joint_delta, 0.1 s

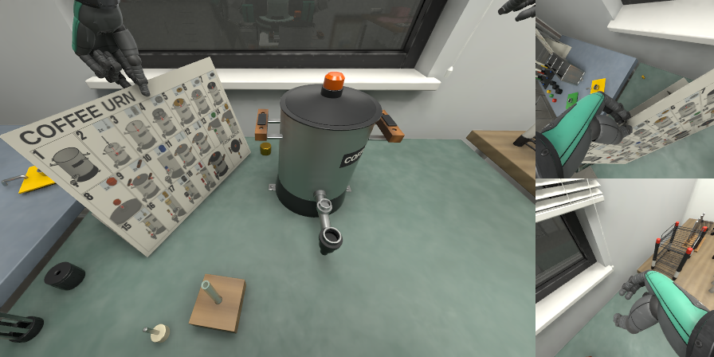R joints 151 66 -104 93 -104 83 -76, 623 -377 1135, 54 35 -77, 43 -90 -11, 35, tips 15 22 125, 24 71 126, 7 72 125, -10 40 66, -21 39 60. L joints 143 42 -112 79 95 -102 95, 598 273 1015, -13 -25 -96, -40 -87 28, 0, tips 15 -41 124, 24 -53 125, 6 -54 125, -10 -43 56, -22 -42 51. Torso joints 135. Base. Head 2 30. Camera 210 3 1168, 69 3 -72, 3 -100 -1

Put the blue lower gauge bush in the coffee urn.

Rt500500500i500500500m500500500r500501500l500500500 L487515496484482513472500t503473487i496514493m500511494r500500500l500500500 B500500500
